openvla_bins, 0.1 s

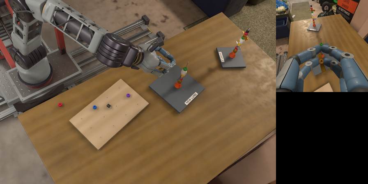R 102 -101 984, 69 7 72, 36 83 -43, 0, tips 18 -8 146, 18 6 146, -18 10 147, -18 -14 147. Camera 1011, 11 -50 -86

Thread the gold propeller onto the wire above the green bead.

142 123 134 130 123 121 0 128 128 128 128 128 128 128 128 128 128 128 128
